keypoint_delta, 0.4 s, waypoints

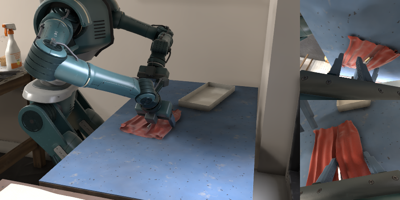R 44 457 1134, 28 71 65, 92 0 -40, 70. L -6 423 1278, -23 81 -54, 93 1 -38, 34. Base. Camera 475, 0 32 95, 100 -1 0

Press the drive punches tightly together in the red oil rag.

R504500498510500495491500504 B500500500
